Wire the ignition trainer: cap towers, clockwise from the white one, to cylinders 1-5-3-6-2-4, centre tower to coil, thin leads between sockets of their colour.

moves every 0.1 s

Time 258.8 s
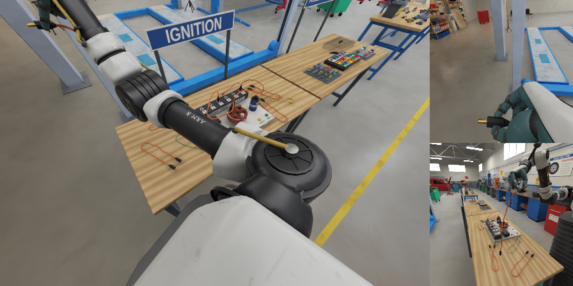C555 R384534373444577469452500588004t514533624i519558626m507545563r490543555l478542551e458555322 E448555

hold
hold
hold
hold
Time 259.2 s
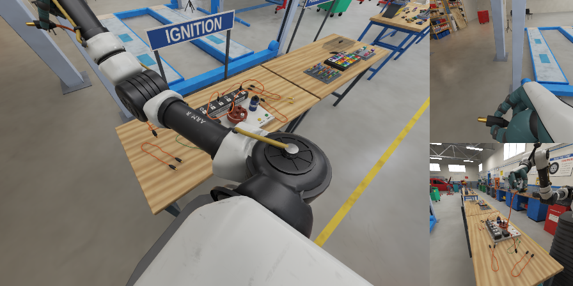C555 R384534373444577469452500588004t516532624i519558626m507545563r490543555l478542551e458555322 E448555

Rt505518494
hold
hold
hold
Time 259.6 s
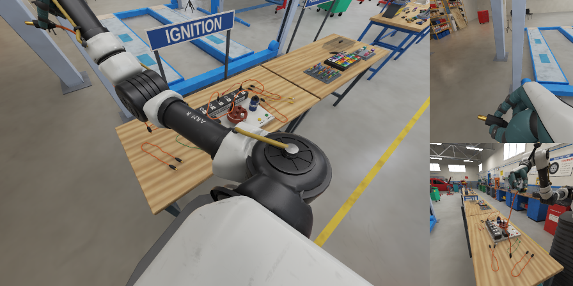C555 R384534373444577469452500588005t518532624i519558626m507545563r490543555l478542551e458555322 E448555

hold
hold
hold
hold
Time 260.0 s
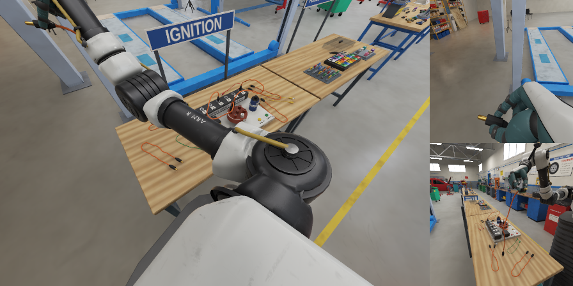C555 R384534373444577469452500588005t518532624i519558626m507545563r490543555l478542551e458555322 E448555

hold
hold
hold
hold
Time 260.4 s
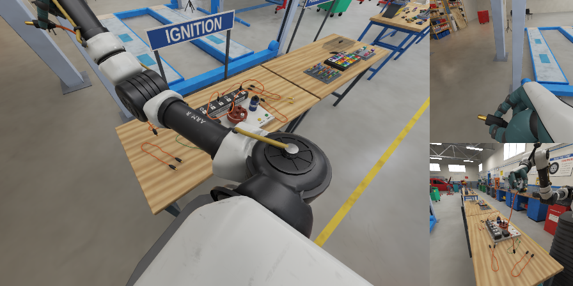C555 R384534373444577469452500588005t518532624i519558626m507545563r490543555l478542551e458555322 E448555

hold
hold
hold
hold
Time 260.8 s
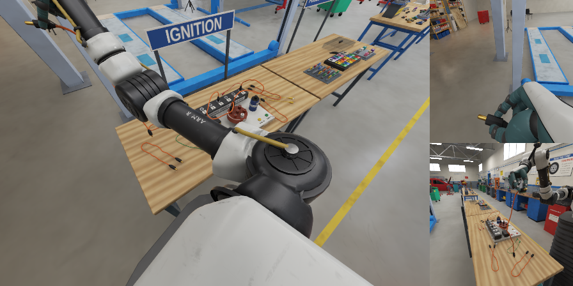C555 R384534373444577469452500588005t518532624i519558626m507545563r490543555l478542551e458555322 E448555

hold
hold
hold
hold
